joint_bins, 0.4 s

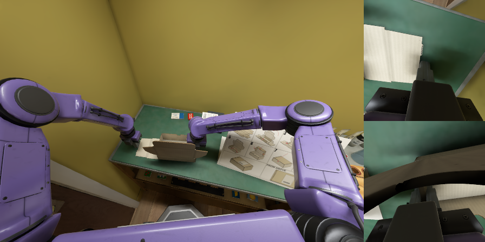R joints 100 33 59 109 -69 -76 -75, 435 -108 892, 0 -2 -100, 18 98 -2, 13. L joints 124 10 9 98 -16 -34 -166, 502 231 871, 0 -3 -100, 23 97 -3, 0. Torso joints 805. Base. Head -5 50. Camera 125 -6 1517, 64 -6 -77, -9 -100 0

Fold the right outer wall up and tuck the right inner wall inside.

128 128 128 128 129 128 128 22 146 122 111 172 79 223 131 0 127 128 128 128 128 128
